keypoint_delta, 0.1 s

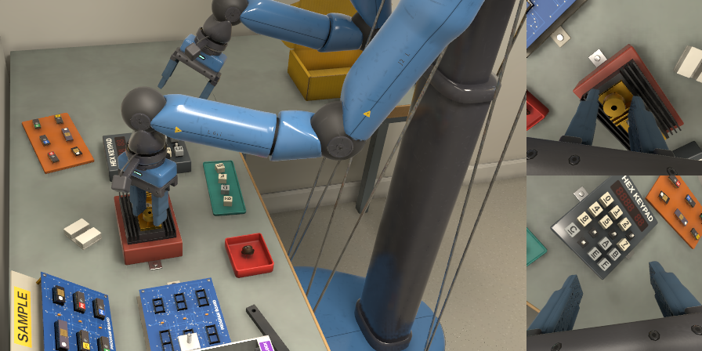R -124 746 1217, -44 89 -9, -88 -41 22, 81. L -149 798 878, 0 100 0, -86 0 51, 37. Base. Camera 895, 5 62 78, 100 -8 0

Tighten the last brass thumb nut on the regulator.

R500500500 L500500500522500487479500512 B500500500
